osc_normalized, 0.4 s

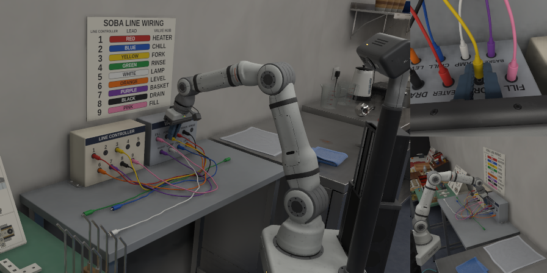R 516 -385 123, 24 -20 -95, 65 76 0, 12. Base. Camera 436 1271 681, -3 -95 -32, -100 0 9

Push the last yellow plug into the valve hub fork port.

[0.081, -0.070, -0.001, 0.000, 0.000, 0.000, 1.00, 0.000, 0.000, 0.000]
